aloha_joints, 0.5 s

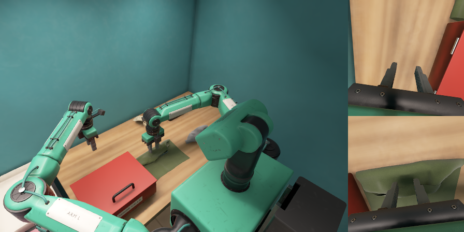R joints 94 31 -95 108 92 -86 76, 533 -86 47, 0 0 -100, 1 -100 0, 34. L joints 95 30 -86 80 93 -97 -40, 683 168 132, 0 -1 -100, -100 -1 0, 40. Torso joints 551. Base. Camera -63 374 841, 56 -56 -61, -69 -72 3
[1.662, 0.530, -1.498, 1.389, 1.626, -1.692, -0.699, 0.36, 1.640, 0.543, -1.662, 1.880, 1.605, -1.503, 1.319, 0.31, 0.551, 0.000, 0.000, 0.000]

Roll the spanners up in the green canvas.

[1.657, 0.530, -1.500, 1.390, 1.623, -1.686, -0.699, 0.36, 1.617, 0.541, -1.691, 1.883, 1.567, -1.471, 1.348, 0.31, 0.554, 0.000, 0.000, 0.000]
